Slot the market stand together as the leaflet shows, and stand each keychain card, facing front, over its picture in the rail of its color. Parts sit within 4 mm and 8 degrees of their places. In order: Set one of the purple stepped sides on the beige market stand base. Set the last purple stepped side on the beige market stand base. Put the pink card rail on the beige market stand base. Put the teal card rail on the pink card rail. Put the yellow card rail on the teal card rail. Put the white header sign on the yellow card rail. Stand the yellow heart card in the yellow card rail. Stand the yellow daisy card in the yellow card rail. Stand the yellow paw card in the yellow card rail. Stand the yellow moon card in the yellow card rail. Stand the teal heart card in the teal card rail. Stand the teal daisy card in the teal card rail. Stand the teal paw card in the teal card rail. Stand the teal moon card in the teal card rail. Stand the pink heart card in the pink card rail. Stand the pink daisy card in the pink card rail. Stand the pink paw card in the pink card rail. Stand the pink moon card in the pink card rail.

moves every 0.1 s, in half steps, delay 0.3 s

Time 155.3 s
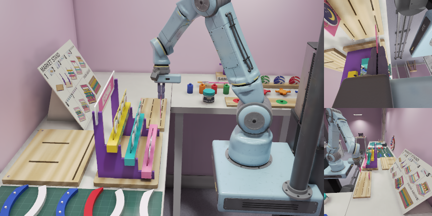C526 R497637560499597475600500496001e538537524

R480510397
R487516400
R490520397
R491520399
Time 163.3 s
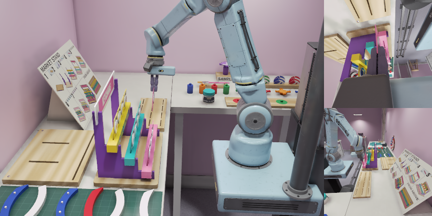C526 R491629549495597474600504496001e546534519

R491524434
R493518458
R496510481500500503500
R498504494
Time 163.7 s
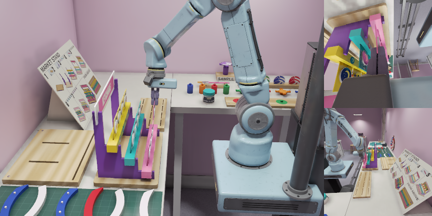C526 R491634530495597475600504495001e549532514

hold
hold
R503502500499498498500
R506506501498498497500
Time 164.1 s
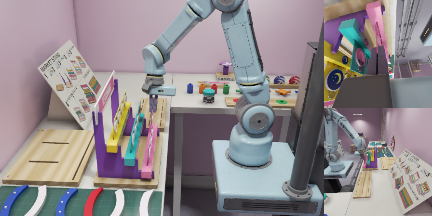C526 R490637524494597474600505495001e548532513

R503510500
R500514500
R500518500
R500522500
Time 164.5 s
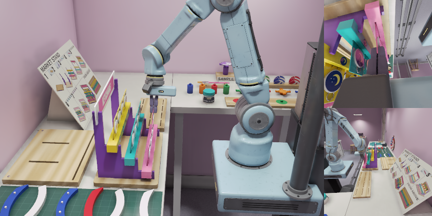C526 R490638524496596473600503496001e547533513

R498516501
R500506500
hold
hold
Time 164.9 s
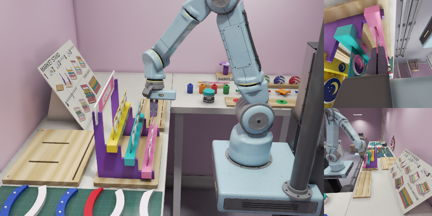C526 R490642524496596473600503496001e544534513

R500500500500500500510
hold
hold
hold
